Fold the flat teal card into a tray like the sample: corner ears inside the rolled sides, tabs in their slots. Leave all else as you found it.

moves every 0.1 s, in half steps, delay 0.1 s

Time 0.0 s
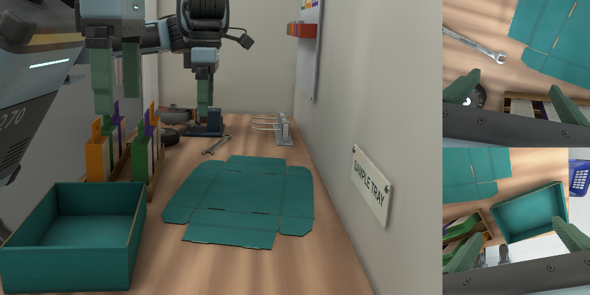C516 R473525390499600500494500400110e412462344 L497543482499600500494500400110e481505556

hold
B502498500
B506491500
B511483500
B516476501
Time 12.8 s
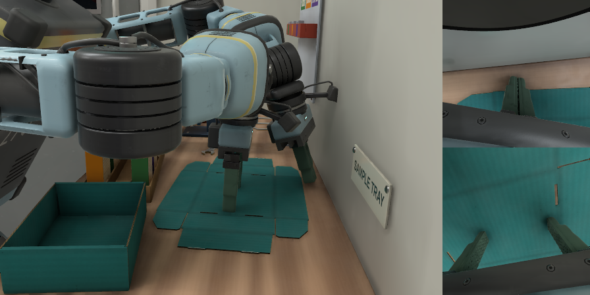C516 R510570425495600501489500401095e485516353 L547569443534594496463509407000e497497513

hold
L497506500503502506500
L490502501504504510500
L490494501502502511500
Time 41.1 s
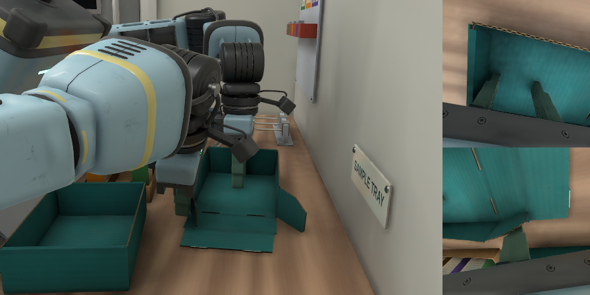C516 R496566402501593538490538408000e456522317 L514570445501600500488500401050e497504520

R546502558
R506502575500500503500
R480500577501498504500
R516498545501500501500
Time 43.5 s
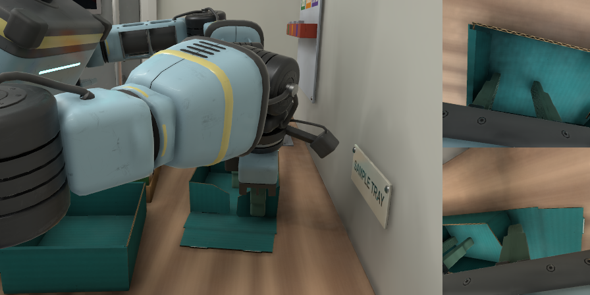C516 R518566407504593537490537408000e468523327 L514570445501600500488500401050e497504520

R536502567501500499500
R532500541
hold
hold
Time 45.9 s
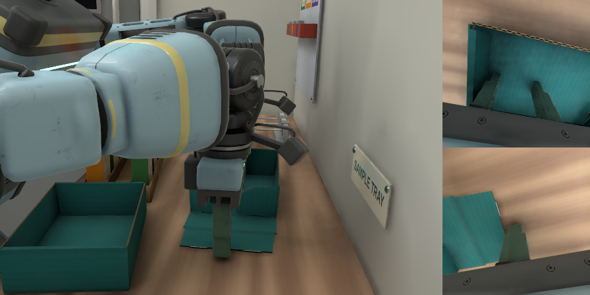C516 R506570377499600498490498401000e458518318 L514570445501600500488500401050e497504520

R504514502500500500500
hold
hold
R505508514
R507504526
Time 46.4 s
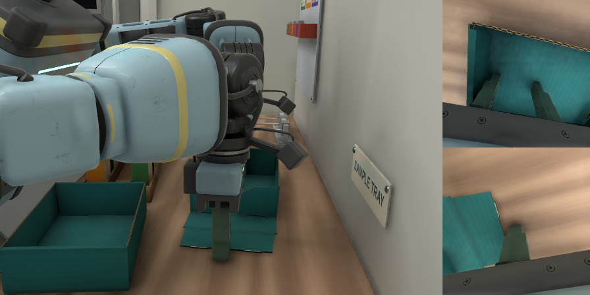C516 R506570377499600498490498401000e458518318 L514570445501600500488500401050e497504520

R507496526
R505484514
R506468516
R507458526
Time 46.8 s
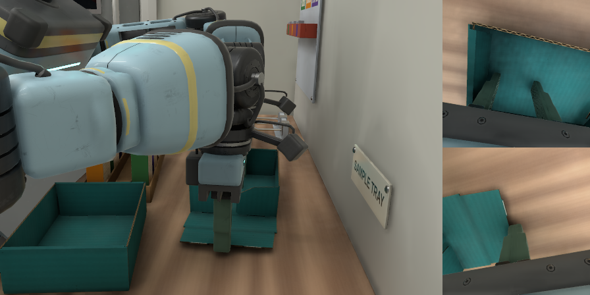C516 R506567380499600497490497401000e461517320 L514570445501600500488500401050e497504520

R508458539509500498500
R508468541514500498500
R505488506520500498500
R500512465523500498500
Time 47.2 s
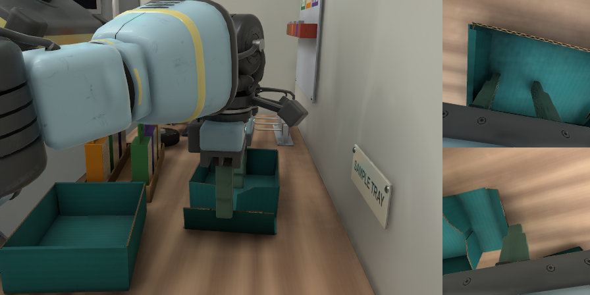C516 R507560385500600505489505401000e461515321 L514570445501600499488499401050e497504520

R499540457527500497500e436520453
R503562476529500496500e443526463
R514544498529500493500
R525512515530500489500
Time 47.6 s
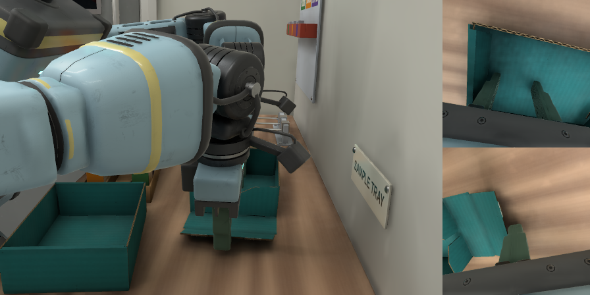C516 R507569380504596526490526404000e450520313 L514570445501600500488500401050e497504520

R523490525528502483500
R520476531525504477515
R519470542523504471500
R519466545516504467526
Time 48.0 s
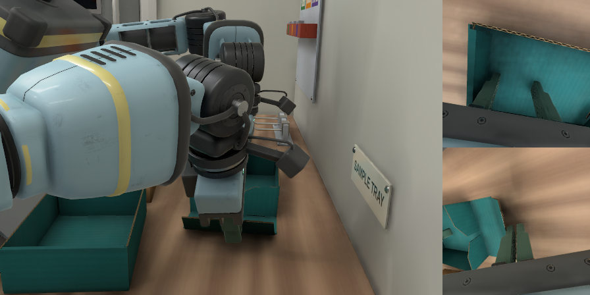C516 R511564386520588544494546411015e444522310 L514570445501600500488500401050e497504520

R518464553509506465500
R522464563505508466507
R524470572500510467500
R524478575498510467500e551506530
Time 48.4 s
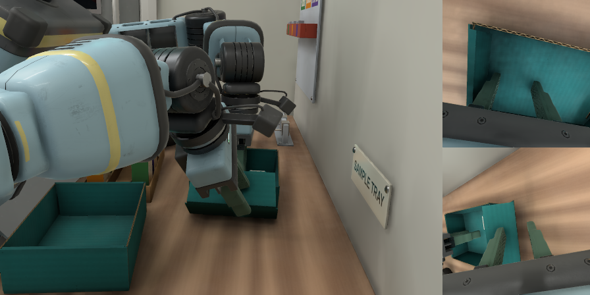C516 R514556400545577545501550413035e448522312 L514570445501600500488500401050e497504520

R521492565495510467500e549510531
R519508548490510471500e545518532
R513524526485510484500e541520533
R508534509479508495500e535510527
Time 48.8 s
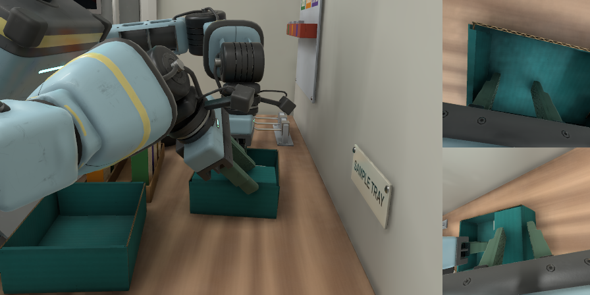C516 R517556411562570536504542410036e458525319 L514570445501600500488500401050e497503520

R503536497473508503500
R502532493469512504489
R500526492467512505500
R502522490467512505481
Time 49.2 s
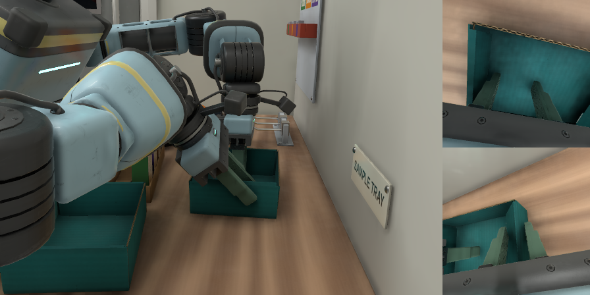C516 R517563410563576515497521402025e467525327 L514570445501600500488500401050e497504520

R502516490467512505500
R502512493468510507500
R502512496481506506500
R502512496493504504500
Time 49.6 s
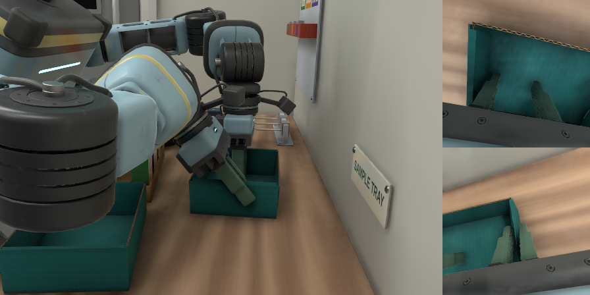C516 R517563409562578494490501401011e474524335 L514570445501600499488500401050e497504520

hold
R502510496500500503497
hold
hold
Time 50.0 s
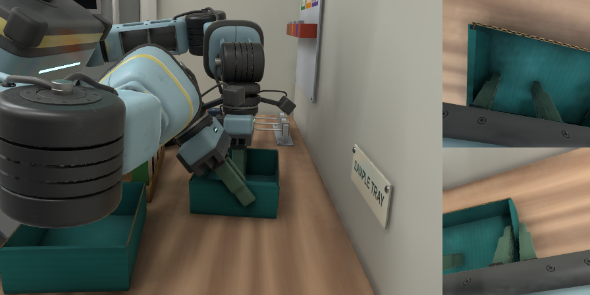C516 R517564408562578494489501401009e475524336 L514570445501600500488500401050e497504520

hold
hold
hold
hold
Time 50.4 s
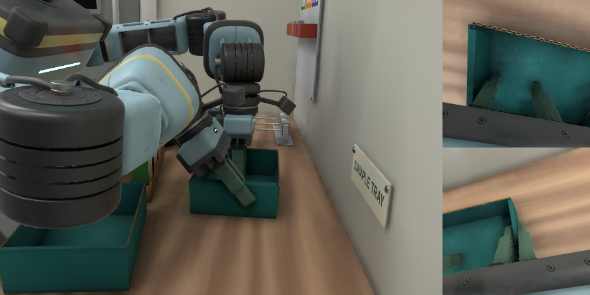C516 R517564408562578493489500401008e475524336 L514570445501600500488500401050e497504520

hold
hold
hold
hold
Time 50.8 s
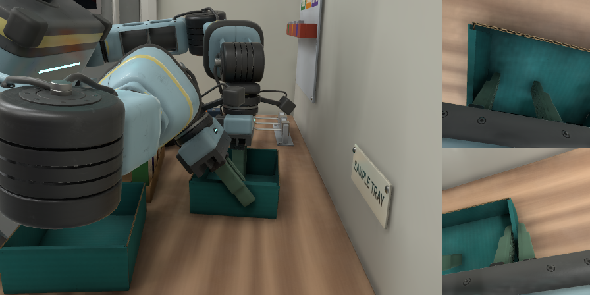C516 R517564408562578493489500401007e475524336 L514570445501600500488500401050e497504520

hold
R503508500500500503496
hold
hold
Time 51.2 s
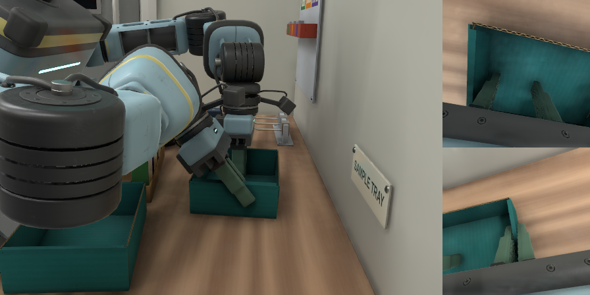C516 R517564408562578493489500401005e475524336 L514570445501600500488500401050e497504520

R501508501500498503503
hold
R503506500501500501500
R503506500501500501497
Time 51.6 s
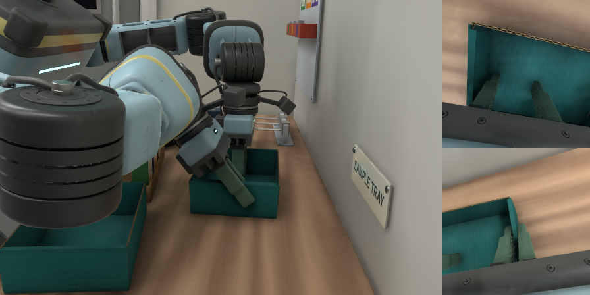C516 R516564408561579493489500401008e475524336 L514570445501600500488500401050e497504520

R503504500 L502520496501500507483
R504502502 L502484485502498520500
R504500502 L509452468500498524475
L518432449496500517500
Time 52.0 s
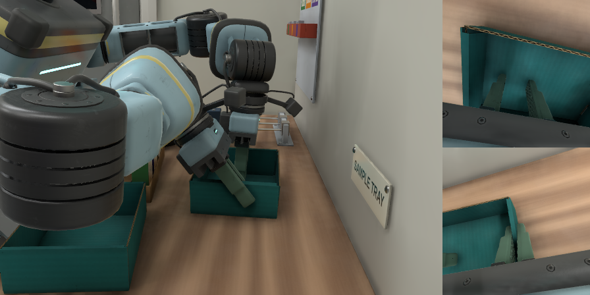C516 R517564408561579493489500401005e475524336 L515565441489599500489499401020e498504515

R500500500500500500507 L523436436492500510489
L529446428491500508500
L526460439491500505500
L513482470e496504471
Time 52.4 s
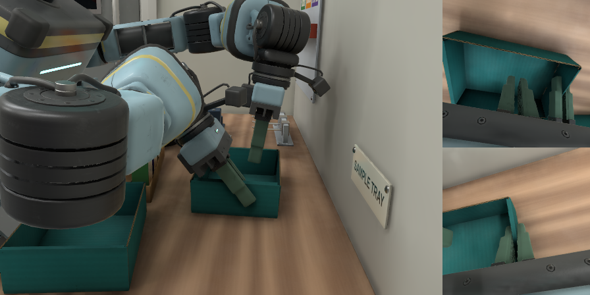C516 R517564408561579493489500401006e475524336 L521553427482598494489492401007e497501500

Le502520496
L500502497500500500493e501526499
L506494465497500503500e495514461
L511486428493498507500
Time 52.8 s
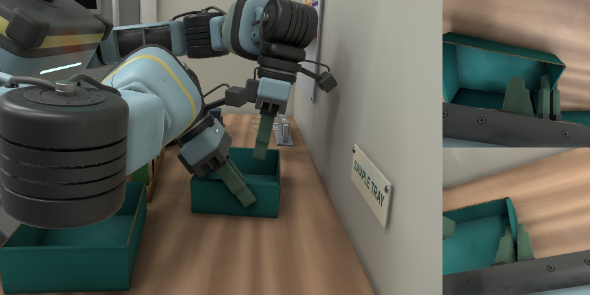C516 R517564409561579493489500401006e475524336 L522552423481598493489490401000e497505496

L503500414491498508500
L496522423492500510500
L495530453495500507500
L498528483
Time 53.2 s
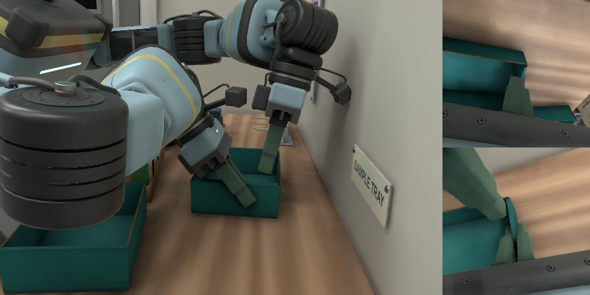C516 R517564408561579493489500401006e475524336 L522554408475596488491485402000e492508479

R500502500 L500528500
R500504500 L500530503
L501540501
L501550504
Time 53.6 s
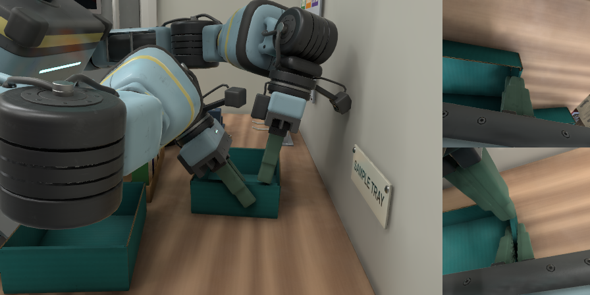C516 R517564408561579493489500401006e475524336 L522556408476596486491483402000e493509479

L501550501
hold
L501546501504500502500
hold
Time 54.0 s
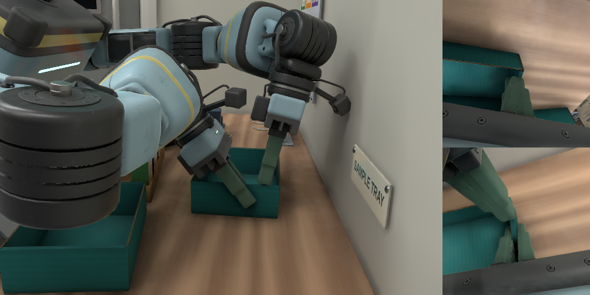C516 R517564408561579493489500401007e474524335 L522556408476596485491482402000e493510480

hold
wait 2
R499502501500500500511
hold
hold
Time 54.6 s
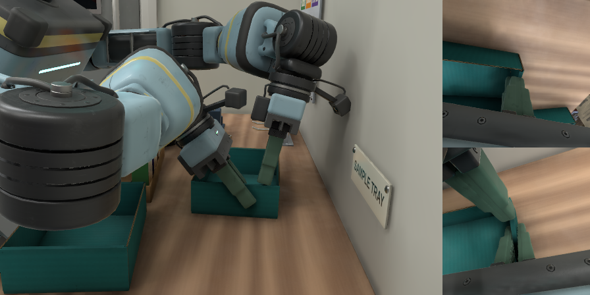C516 R516564408561579493489500401016e474524336 L522556408476596485491482402000e493510480

hold
R506502497500500503512
R494476500501500510500e504476502 L501520501
R480438502503500521521e507452505 L500482503506500500524
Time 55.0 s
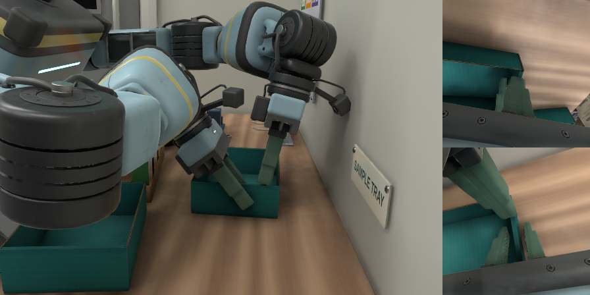C516 R516564408560580493489500401030e475522336 L522556408476596485491482402000e493510480

R472420493503500527500e500446494 L500454524505500493500
R466422480504500529500 L497436554507500483500
R464432463503500530529 L492446577508500479527
R466438442503500530500e461456454 L487464593508500482500
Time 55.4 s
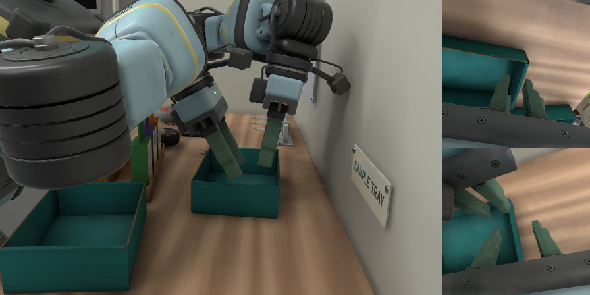C516 R510547405543590495489500401057e473512333 L521547415484598489490488401031e496502492

R475452442503500524500e458452457 L483478601509500486524
R489476470e476472476 L482480605509500489500
R497496494501500504500 L480482607509500489523
L481482608509498489500
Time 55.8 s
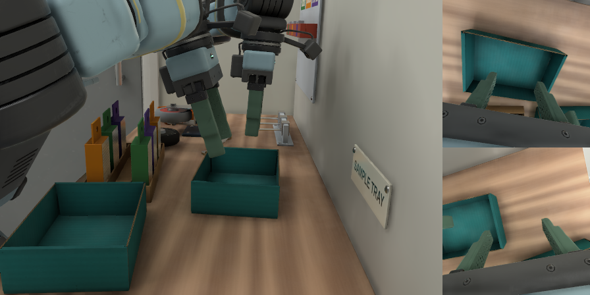C516 R505539396531595497489500401080e467506327 L518541437495600495489495401069e497497516

L483486585508500490500
L491492543504500496500
hold
hold
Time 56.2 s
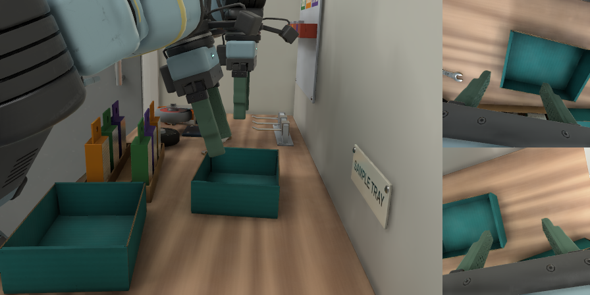C516 R505539397530595497489500401080e467506327 L515539452501600499489499401080e495496526

hold
hold
hold
R497500500
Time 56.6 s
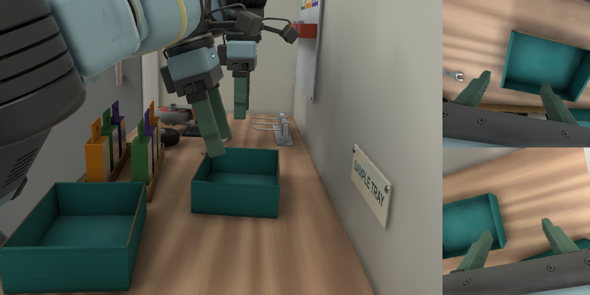C516 R505539397530595497489500401080e467506327 L515539452500600500489500401080e495496526

R496500501
hold
hold
hold
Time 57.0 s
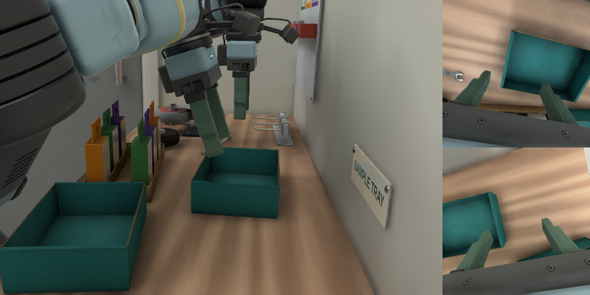C516 R505539397530595497489500401080e467506327 L515539452500600500489500401080e495496526

hold
hold
hold
hold
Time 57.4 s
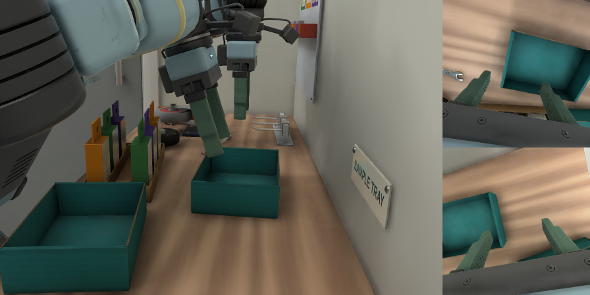C516 R505539397530595497489500401080e467506327 L515539452500600500489500401080e495496526

hold
hold
hold
hold
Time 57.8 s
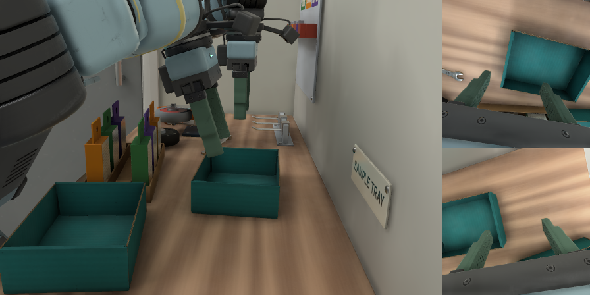C516 R505539397530595497489500401080e467506327 L515539452500600500489500401080e495496526

done
